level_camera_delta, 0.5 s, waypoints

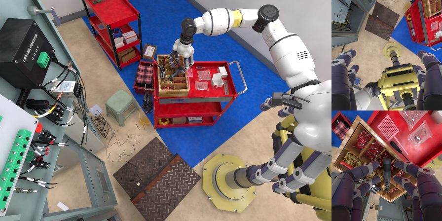R 180 1031 925, -3 100 -4, 75 -1 -66, 50, tips 29 -38 234, 29 38 234, -29 38 234, -29 -37 234. L 340 458 141, 0 100 0, 36 0 93, 202, tips 29 117 235, 29 -117 235, -29 -117 235, -29 117 235. Camera 1960, 6 89 45, 100 -7 0

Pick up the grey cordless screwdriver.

R500512499500500501501t500500500i500500500m500500500r500500500 L500500500
